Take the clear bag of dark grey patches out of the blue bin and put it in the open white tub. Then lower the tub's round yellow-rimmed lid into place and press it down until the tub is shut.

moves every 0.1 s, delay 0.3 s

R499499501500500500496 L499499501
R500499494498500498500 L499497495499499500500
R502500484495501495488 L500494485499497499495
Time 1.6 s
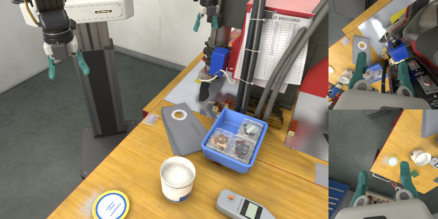C540 R434590393500600500597500523072e399500452 L543602497500600500597500523072e496487509

R504500471491502491500 L501490470498494498500
R506501460489502488481 L501487458497491497492
R508500453487502487500 L502485450495489496500
R509500450486503486492 L503483447495489496496
R509499451485503485500 L504483446495489496500
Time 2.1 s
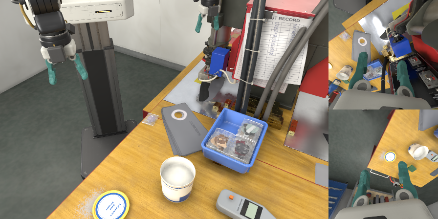C540 R436590385507599492597494522054e398501450 L543600489501600498596499528064e495487507

R509499451485503485493 L503483446495489496496
R509499453485502485500 L503483446495489496500
R509499453485502486497 L503483446495489496496
R506498459487502488500 L505483447494488496500
R504498468490502490500 L507483446494487496500
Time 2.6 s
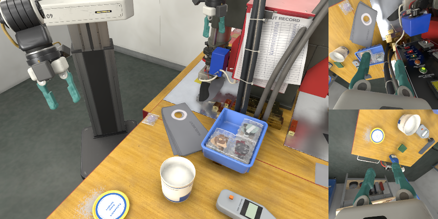C540 R441591360529591470595477521038e395510442 L545592462509599492588496546055e491487499

R502498482493502493500 L514483449494486495500
R500498493 L521484453493484495500
L529485459492483494500
L535487466492483494500
L538488471493483493500
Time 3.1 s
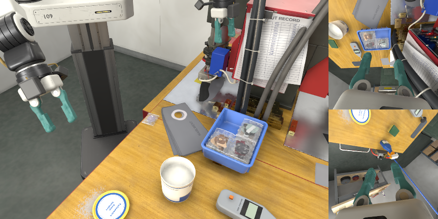C540 R444590345541579455591466523035e392521436 L550584436518597486576495565051e490490488

L539489474493483493500
L533490478494485494500
L525492485495489496500
L515495493497494497500
L507497499498497498500
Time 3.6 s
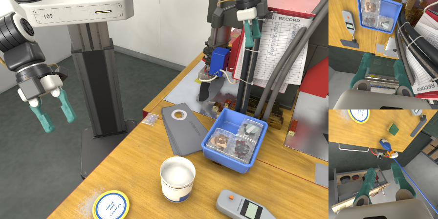C540 R443590344541579454591466523035e391521436 L567578419532593482554498584051e493501478

hold
hold
hold
hold
hold
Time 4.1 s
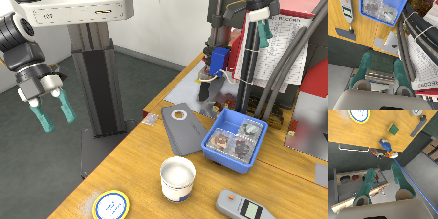C540 R443590344541579454591466523035e391521436 L572577416536591481546500589051e496506474

R498499502 L498498502
R498498503
hold
hold
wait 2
R498502501 L498501502
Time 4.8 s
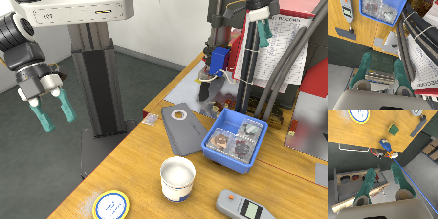C540 R443590345541579454591466523035e391520436 L572577416536591481547500589051e496506475

R498505501e501510499 L498505502e501508500
R498510501e501516499 L498509501e501514500
R499514501e501520499 L498514501e501519499
R499518501e501523499 L498517501e501522499
R499523502e501526499 L498522501e501525499
R498527502e501529499 L499526501e501528498
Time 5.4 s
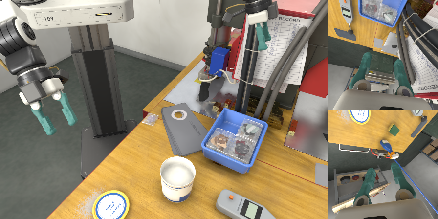C540 R443593345541579454591466523035e391523436 L572580416536591481547500589051e496508475

R498529501e501531498 L499529501e502529497
R498527501e501530498 L498527501e501528498
R499525501e500528499 L498524501e501527499
R499522502e500527499 L498522501e501526499
R498522502e501527499 L498522501e501526499
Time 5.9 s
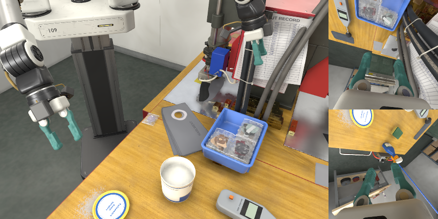C540 R443606345541579454591466523035e391534435 L572593416536591481547500589051e496519475

R498522501e501527499 L498522501e501526498
R499523501e501527499 L499523501e501526498
R499522501e501527499 L499522501e501526498
R499522501e501526499 L499522501e501526499
R498522501e501526499 L498521501e500525499
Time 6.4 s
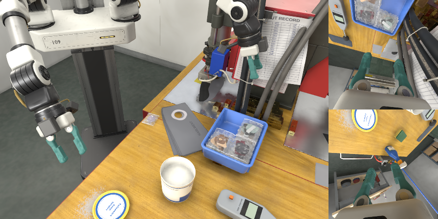C540 R443618345541579454591466523035e391546435 L572605416536591481546500589051e496531475

R498523502e501527499 L498522501e501525499
R499522502e501526499 L498521501e500526499
R499524501e501528499 L499524501e501527498
R499523501e501527499 L499523501e501526498
R498522501e501526499 L499522501e501525499
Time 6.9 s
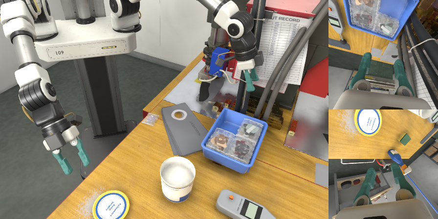C540 R443630345541579454591466523035e391558435 L572616416536591481547500589051e496543475

R498520501e500525499 L499520501e501524499
R498521501e500526499 L498521501e501525499
R499522501e501527499 L498522501e500526499
R499524501e501528499 L498523501e500527499
R499523501e501527499 L499523501e501527499
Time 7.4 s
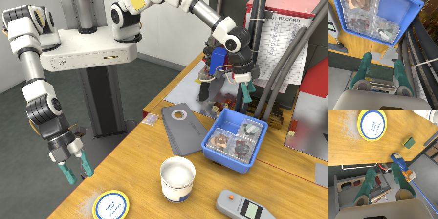C540 R443641345541579454591466523035e391570435 L572628416536591481547500589051e496554475

R498524501e501527499 L499523501e501526499
R499522502e501526499 L499522501e501526499
R499524502e501527499 L499523501e500527498
R499523501e500527499 L499523500e500526498
R499522501e501526499 L498521500e501524499
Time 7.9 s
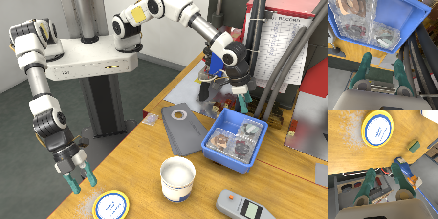C540 R443653345541579454591466523035e391582435 L572640416536591481546500589051e496566475

R498517501e500523500 L498516501e500522500
R499512501e501519501 L499511502e500519500
R498507501e500514500 L499507501e500514499
R499503501 L499503500
hold
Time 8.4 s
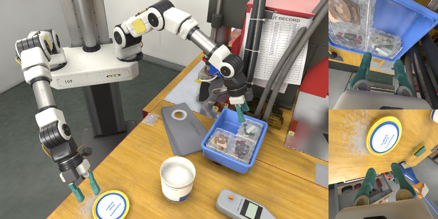C540 R443664345541579454591466523035e391593435 L572650416536591481546500589051e496578475

hold
hold
L503506499
L507512496
L510518494
L511520493
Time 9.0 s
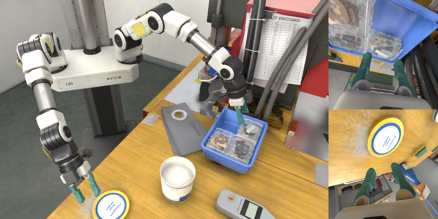C540 R443665345541579454591466523035e391595436 L572652416536591481547500589051e496581475

L510519495
L508516496
L505513498
L504511498499500500497
L502507499
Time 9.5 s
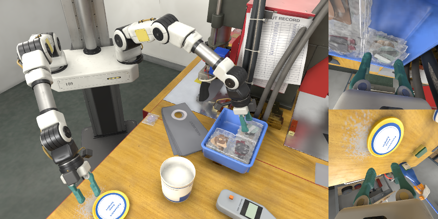C540 R443665345541579454591466523035e391596436 L577660413536592482546500589051e501591472

hold
hold
L499500501500500500490
L499500501500500500490
L499500501500500500490
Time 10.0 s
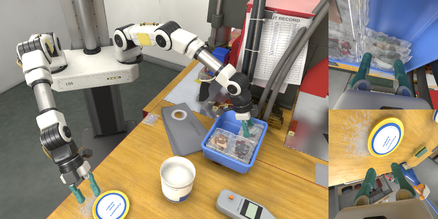C540 R443665345541579454591466523035e391596436 L579665412536591481546501589051e503596471

L499499501500500499490
L499499501500500499490
L499499501500500500490
L499499501500500500490
L499499501500500500490
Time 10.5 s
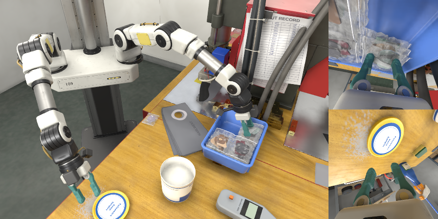C540 R443665345541579454591466523035e391596436 L579665412536591481546500589035e503596471

L499499501500500500490
L499499501500500500490
L499500501500500500493
hold
hold
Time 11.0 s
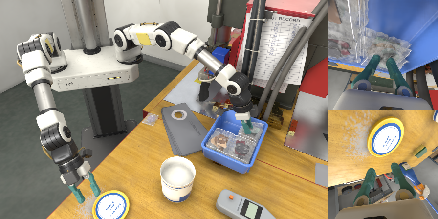C540 R443665345541579454591466523035e391596436 L579665412536591481546500589012e503596471

hold
hold
hold
hold
L498488500
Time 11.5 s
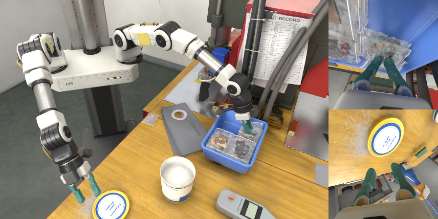C540 R443665345541579454591466523035e391596436 L579665412536591481546500589005e503596471

L496475498
L493461497
L489455495
L480456488500502499500
L470464481499504499500
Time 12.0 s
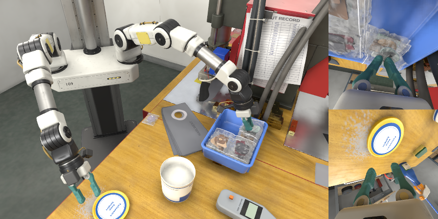C540 R443665345541579454591466523035e391596436 L579659411536591481546500589004e502594471

L459478474499507498500
L452490470498508498500
L449498466498509498500
L448500466498509498500
L449500467498509498500
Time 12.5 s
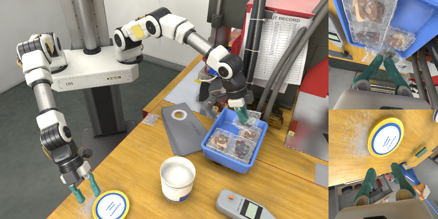C540 R443665345541579454591466523035e391596436 L566643403536590478552500585003e494583471

L448499467498509498500
L448499467498509498500
L448500467498509498500
L449499467498509498500
L450500467498509498500
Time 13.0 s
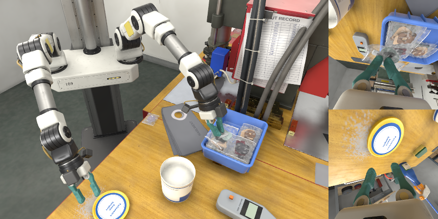C540 R443665345541579454591466523035e391596436 L541644386535588469564501577003e482578468

L451500468498509498500
L454500471498508498500
L463499477498506498500
L475499485499504499500
L487499493
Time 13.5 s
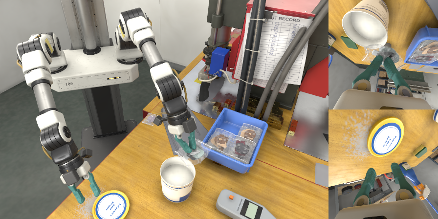C540 R443665345541579454591466523035e391595436 L516644370533586461575501566003e472580462

L495499498499501500500
hold
hold
hold
hold
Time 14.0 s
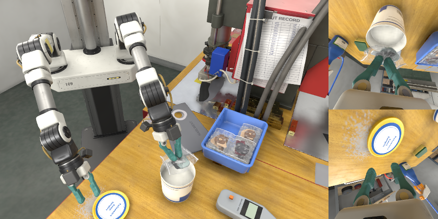C540 R443665345541579454591466523035e391595436 L507644364533585458578500562003e468583460

hold
L500507500500504500500
L500515499500508500500
L500524498500509500500
L501526498500508500500
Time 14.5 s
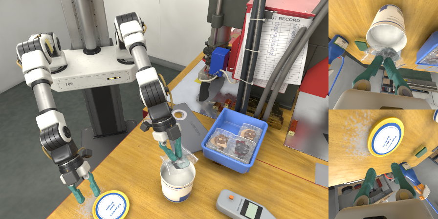C540 R443665345541579454591466523035e391595436 L507644364532585458579501562003e468583460

L501527498500505500500
L503525498
L502525498
L503524499
L503520499
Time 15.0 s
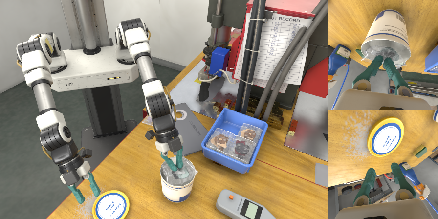C540 R443665345541579454591466523035e391595436 L508656362527585455585500552002e471587458

L502516500500500499540
L501509500500500500540
L499502501500500500540
L499499501499500500540
L499499502500500500540
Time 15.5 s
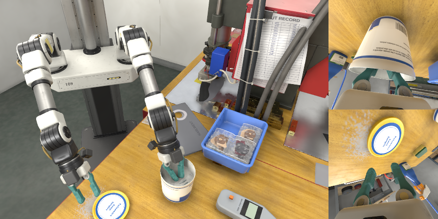C540 R443665345541579454591466523035e391595436 L509667361528585455585500552004e472594455

L500499501500500500523
hold
hold
hold
hold
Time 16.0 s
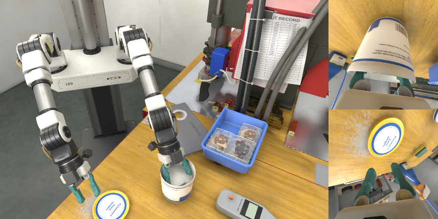C540 R443665345541579454591466523035e391595436 L509667361527585455585500552066e473595455

L498498502
L496498507
L492498514
L489498520
L487498524
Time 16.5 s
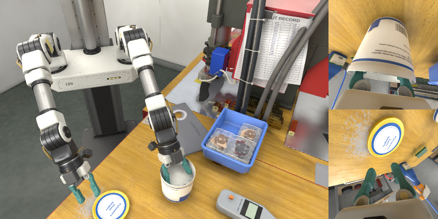C540 R443665345541579454591466523035e391595436 L509667361527585455585500552067e473595455

L486498526
L486497526
L487497524
L490497520
L493498512
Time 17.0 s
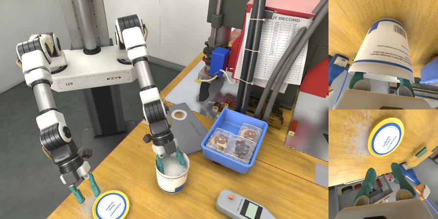C540 R443665345541579454591466523035e391595436 L504667371527585455585500552066e469584459

hold
L499499502
hold
hold
L499488501
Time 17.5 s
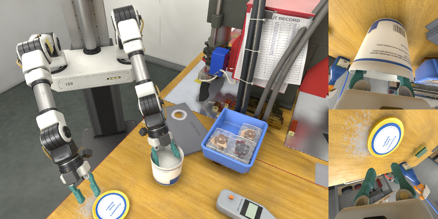C540 R443665345541579454591466523035e391595436 L501667378527585455585500552067e465578462

L499476502
L499461502
L497456502500501500493
L490460494499503503500
L481472484499506506481
L472490474498509511500
L465505468497512514483
